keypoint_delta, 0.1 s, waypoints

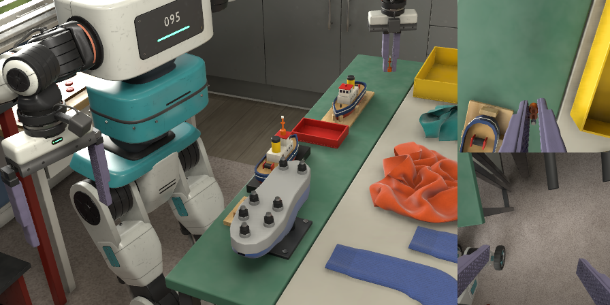R -302 593 810, 0 100 0, -71 0 -71, 128. L 417 765 1691, 1 100 1, 100 -1 -9, 13. Base. Camera 1641, -4 52 85, 100 7 0

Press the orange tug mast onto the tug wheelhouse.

R501500500497500501499499499 L443466452484501500509500497 B500500500
